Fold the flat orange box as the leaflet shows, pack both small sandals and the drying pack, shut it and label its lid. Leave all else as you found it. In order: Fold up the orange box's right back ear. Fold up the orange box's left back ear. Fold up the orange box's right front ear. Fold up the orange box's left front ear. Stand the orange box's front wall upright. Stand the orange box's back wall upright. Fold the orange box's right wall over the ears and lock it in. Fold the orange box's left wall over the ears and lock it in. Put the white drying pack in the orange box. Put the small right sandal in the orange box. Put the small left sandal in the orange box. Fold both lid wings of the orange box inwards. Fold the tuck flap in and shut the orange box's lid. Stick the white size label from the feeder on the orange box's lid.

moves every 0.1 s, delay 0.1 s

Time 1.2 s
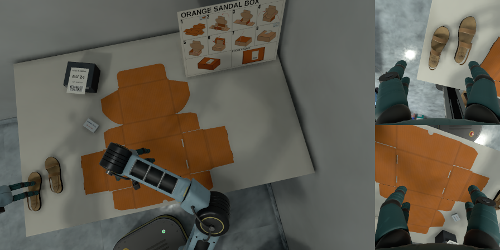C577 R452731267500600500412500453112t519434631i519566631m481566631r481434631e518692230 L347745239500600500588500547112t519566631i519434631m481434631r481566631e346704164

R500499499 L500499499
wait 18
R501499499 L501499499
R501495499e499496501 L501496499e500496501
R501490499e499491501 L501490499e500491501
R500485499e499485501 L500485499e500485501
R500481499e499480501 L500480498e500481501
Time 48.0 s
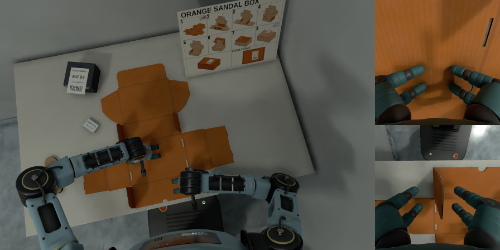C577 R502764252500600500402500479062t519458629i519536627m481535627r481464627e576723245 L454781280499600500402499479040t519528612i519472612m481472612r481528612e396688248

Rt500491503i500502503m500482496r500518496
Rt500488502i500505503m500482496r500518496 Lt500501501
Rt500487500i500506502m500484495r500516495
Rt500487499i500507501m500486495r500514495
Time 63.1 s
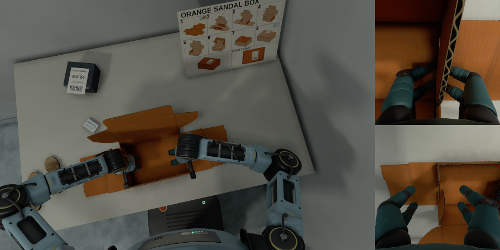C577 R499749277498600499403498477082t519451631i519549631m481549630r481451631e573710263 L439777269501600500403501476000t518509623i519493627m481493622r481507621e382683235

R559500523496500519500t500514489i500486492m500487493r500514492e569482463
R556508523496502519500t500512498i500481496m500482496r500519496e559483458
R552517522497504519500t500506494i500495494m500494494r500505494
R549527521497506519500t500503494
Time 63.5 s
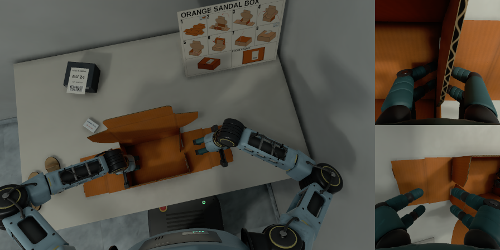C577 R521750286473596494406472479043t519470620i519529620m481529620r481472620e598703251 L439777269501600500403501476000t518509624i519494626m481493622r481507621e382683235

R546533520497507519500t499500494i500502494m500502494r500497494
R539540516498508519500t499502499i500495497m500495497r500505497
R530544511498508518500t500511495i500481491m500482491r500519491
R521542506499507515500t500500499i500500498m500501499r500500498
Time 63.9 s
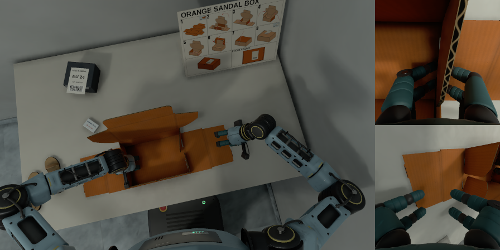C577 R536762293450586493415449488039t518472614i519527614m481526613r481473614e610698239 L439777269501600500403501476000t518509624i519494626m481493622r481507621e382683235

R513534502499505511500
R506521500500503506500
R502509499r500495501
hold
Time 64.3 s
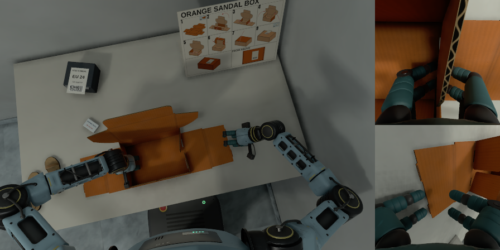C577 R541773295439579495421439494038t518472613i519526612m481527612r481473612e609701235 L439777269501600500403501476000t518509624i519494626m481493622r481507621e382683235

hold
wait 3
R498499499
hold
hold
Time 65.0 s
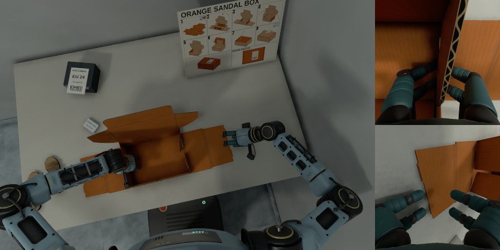C577 R541773294439579496421439494041t518472613i519528612m481528613r481472613e610702235 L439777269500600500403501476000t518509624i519494626m481493622r481507621e382683235

hold
R497505499
R495510498
R493510498499501500500
R492506498500503500500
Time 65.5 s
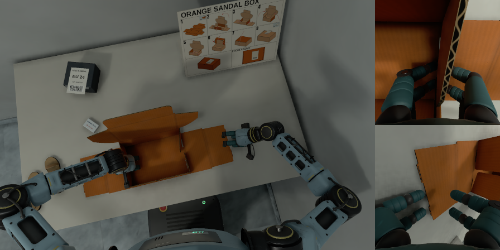C577 R540775294439579496421439494041t518472613i519528612m481528613r481472613e609703235 L439777269500600500403501476000t518509624i519494626m481493622r481507621e382683235

R491502499500506500500
R491500499500507500500
R493500499
R495499499499503500500
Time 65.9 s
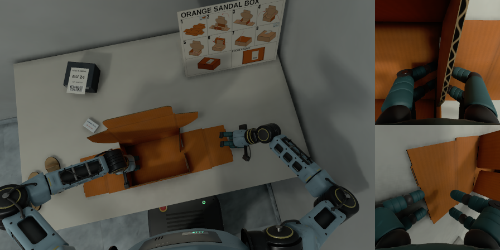C577 R538777294439579499421439498041t518471613i519528612m481528613r481472613e608704235 L439777269500600500403500476000t518510624i519495626m481493622r481507621e382683235

R496498499494501500500
R496497500489500501500
R496497500484498501500
R495496500482495500500
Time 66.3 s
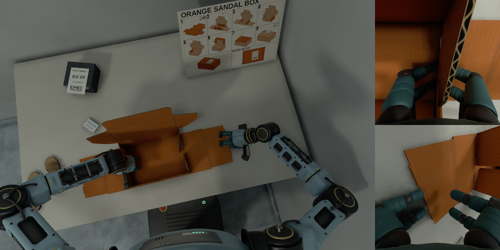C577 R538776294439579495421439504042t519471613i519528612m481528613r481472613e607704236 L439777269500600500403500477000t518510624i519496626m481493622r481507621e382683235

R494496499482490499500t500501499 L499506499
R494496497483486498500 Lt500498498
R494497496489482499500 Lt500499497
R494499494494479499500 Lt500500497
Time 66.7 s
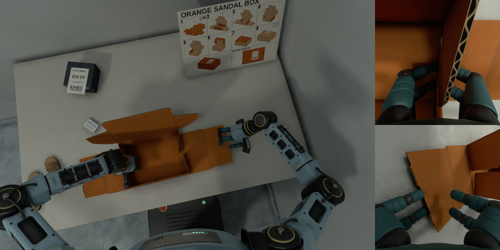C577 R537775294441576472420441508041t519471613i519528612m481528613r481472613e600708244 L439777269500600500403500477000t518511624i519496626m481493622r481507621e382683235

R495499494498477500500 Lt500500497
R497499493500476500500 Lt500500498
R498498493502476501500 Lt500500497
R499498493504478502500
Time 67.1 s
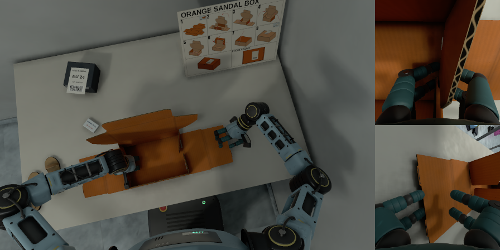C577 R536775292450574456419442493040t519472612i519528612m481528613r481471613e593709251 L439777269500600500403500477000t518513621i519498625m481493622r481507621e382683235

R500496494509483505500
R500495496514490508500
R499493497517498510500
R497492498517505510500e528491478
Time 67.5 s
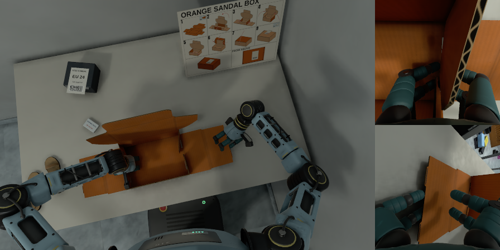C577 R536774289458577452428440466040t519472612i519528612m481528613r481471613e593709251 L439778269500600500403500476000t518514619i519498625m481493622r481507621e382683235

R493490499512510508500
R490489499507513505500
R487489500503514503500
R486486500502514502500
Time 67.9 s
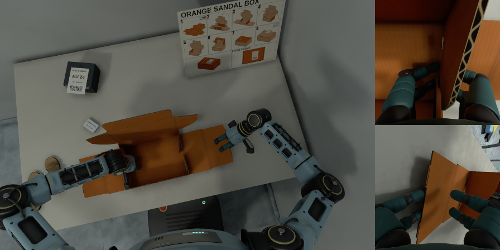C577 R534771289447579469430439463040t519472612i519528612m481528613r481471613e601706244 L439778269500600500403500476000t518514619i519498625m481493622r481507621e382683235

R484472499500514504500
R480455498498514508500
R474446496496512512500
R468445494495510515500
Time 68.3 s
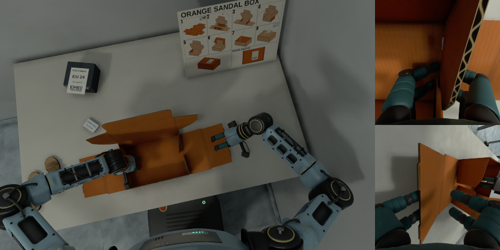C577 R528762290439577479428436475040t519472612i519528612m481528613r481471613e606703241 L439778269500600500403500476000t518514619i519498625m481493622r481507621e382683235

R462449492495506517500
R457454490495503519500
R452461488495500520500
R449468487495500520500e484518506
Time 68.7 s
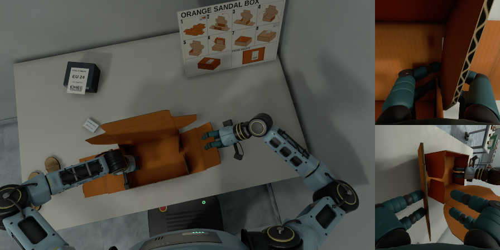C577 R516743287424562482440422486041t519472613i519528612m481528613r481471613e607702240 L439777269500600500403500476000t518514619i519498625m481493622r481507621e382683235

R447477487496500520500e480522505
R449485487496500520500
R455494489495500520500
R465502491495500520500
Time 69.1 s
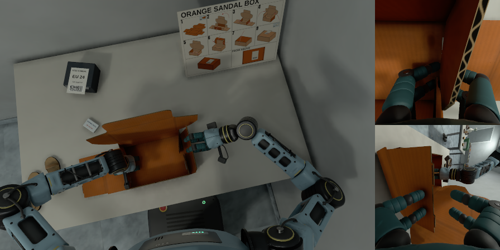C577 R497733283411541479460409490040t519472613i519528613m481528613r481471613e601709241 L439778269500600500403500476000t518514619i519498625m481493622r481507621e382683235

R484517496497500514500
R503531500
R515543503501500497500
R517547504502500491500
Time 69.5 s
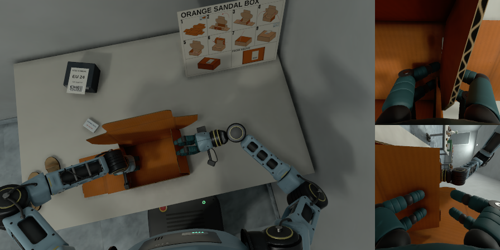C577 R489736281406523477477403494040t519472612i519528613m481528613r481472612e593718238 L439778269500600500403500476000t518514619i519498625m481493622r481507621e382683235

R512543502503500486500t500499501
R505536501504500483500
R499525499505500479500e504489514
R495516498506500476500
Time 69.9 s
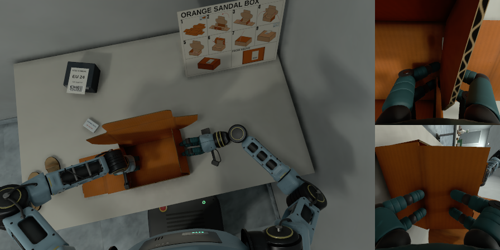C577 R495753282409536478465407492041t519471613i519528613m481528612r481472613e593718238 L439778269500600500403500476000t518514619i519498625m481493622r481507621e382683235

R494510498506500474500m500501501
R494507498506500473500
R495506498506500473500
R495506499507500473500
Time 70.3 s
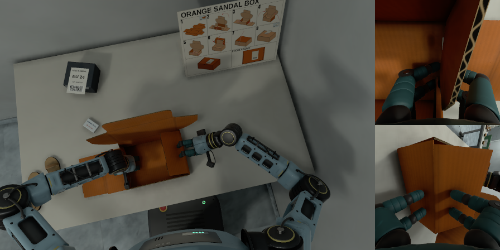C577 R494758282424562481439422485041t519471613i519528613m481529613r481472613e594713244 L439778269500600500403500476000t518514619i519498625m481493622r481507621e382683235

R495507499507500472500
R495508499507500472500
R496512499506500472500
R497515499506500474500i500501501
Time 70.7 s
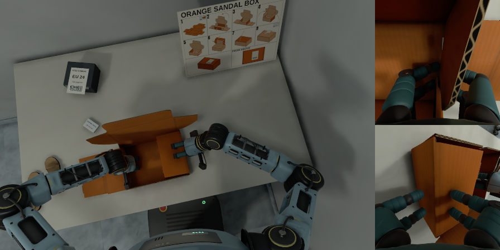C577 R493761282445583487420444480041t519471613i519528612m481528613r481472613e588711253 L439778269500600500403500476000t518514619i519498625m481493622r481507621e382683235

R498512499504500482500
hold
Ri500503503
Ri500503503
